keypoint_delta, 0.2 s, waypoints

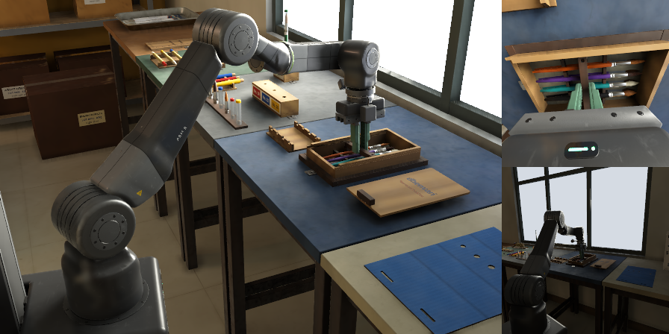R 258 575 1264, 5 99 -9, 92 -1 39, 13. Base. Camera 617, -1 44 90, 100 2 0

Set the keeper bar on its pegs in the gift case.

R499507501513499504489500494 B500500500
